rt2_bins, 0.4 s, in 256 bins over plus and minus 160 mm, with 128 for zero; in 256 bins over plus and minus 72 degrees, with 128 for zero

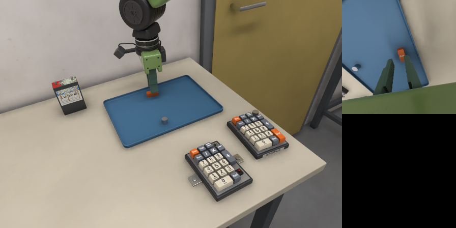R 901 -137 30, 0 0 -100, 52 -85 0, 26. Base. Camera 655 434 452, 24 -72 -65, -96 -28 -5

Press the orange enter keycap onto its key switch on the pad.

0 133 124 123 128 129 131 191 128 128 128
